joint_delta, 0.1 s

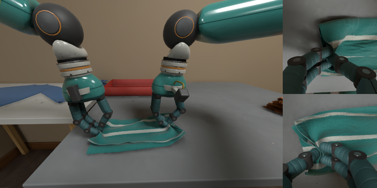R joints 92 48 -77 109 82 -77 -16, 435 -63 831, 1 9 -100, -11 99 9, 0, tips 0 -24 143, 12 -8 143, -12 -9 142. L joints 108 61 -102 119 -91 56 -6, 408 121 831, 0 -13 -99, 7 -99 13, 0, tips 0 5 145, 12 -3 147, -12 -4 146. Torso joints 440. Base. Head 0 22. Camera 197 0 1016, 93 0 -37, 0 -100 0

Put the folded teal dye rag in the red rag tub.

R493496496495491505498500t500525489i500485490m500486490 L490502497499489491500500t500469478i500526484m500525485 B500500500 E500501
